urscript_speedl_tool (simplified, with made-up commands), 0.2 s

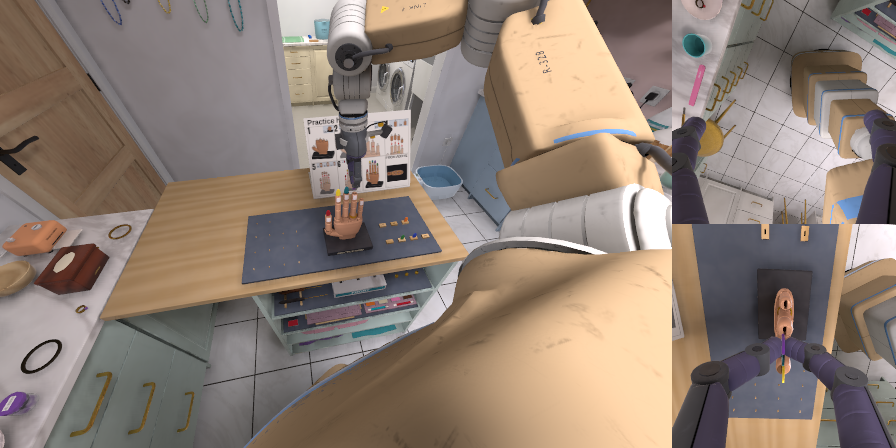R 48 361 474, 7 100 1, 18 0 -98, 0, tips 0 -8 145, 0 6 146. L -415 201 -53, 0 100 0, 76 0 65, 126, tips 0 75 146, 0 -74 147. Base. Head -40 48. Camera 617, 0 74 67, 100 0 0

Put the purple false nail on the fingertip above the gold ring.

right: speedl(in_tool([0.003, 0.000, 0.001, 0.00, 0.00, 0.00]), a=5)
right: rq_move(255)
right: set_thumb([0.000, 0.000, 0.000])
right: set_index([0.000, 0.000, 0.000])
left: speedl(in_tool([-0.001, 0.003, -0.001, 0.00, 0.00, 0.00]), a=5)
left: rq_move(0)
left: set_thumb([0.000, 0.000, 0.000])
left: set_index([0.000, 0.000, 0.000])
set_base([0.000, 0.000, 0.00])
set_head([0.00, 0.00])
